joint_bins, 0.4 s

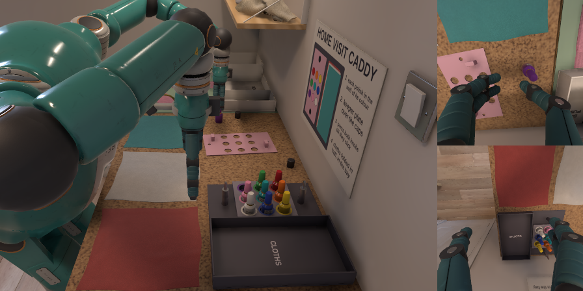R joints 99 91 -55 129 114 -98 -26, 353 -263 1051, 0 0 -100, 0 100 0, 126, tips 0 -75 146, 12 74 147, -12 74 147. L joints 91 91 -84 107 -83 72 116, 453 382 881, 1 -1 -100, 16 99 -1, 32, tips 0 25 146, 12 -24 147, -12 -24 147. Torso joints 442. Base. Camera 354 -786 1411, 7 85 -52, 100 -7 3

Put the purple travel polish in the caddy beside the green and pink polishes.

128 128 128 128 128 128 128 255 128 128 128 128 128 128 128 128 128 118 136 127 112 132 121 113 64 128 128 128 128 128 128 128 128 128 128 128 128 128
